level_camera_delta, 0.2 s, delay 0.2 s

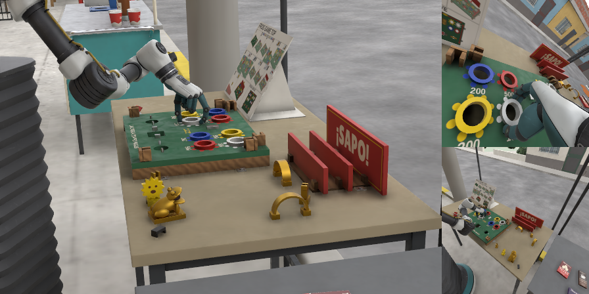R -111 540 1924, 0 100 0, 95 0 -33, 57, tips 15 10 124, 24 83 125, 6 82 125, -10 42 56, -22 42 51. Base. Camera 600, -1 31 95, 100 4 0

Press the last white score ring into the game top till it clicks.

R500486500501501501478t499512500i500490500m500492500r500498510l501498509 B500500500
